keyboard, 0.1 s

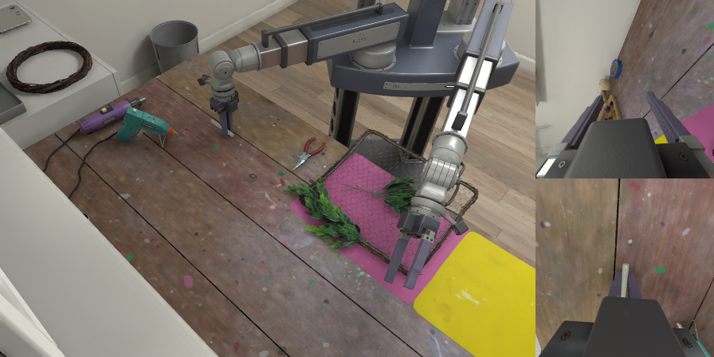R -127 939 995, 0 100 -1, -69 0 -72, 9. L 269 808 414, -41 45 -79, -16 82 55, 80. Camera 959, 0 76 65, 100 0 0

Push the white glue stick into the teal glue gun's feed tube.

R> r11 x9 L> r12
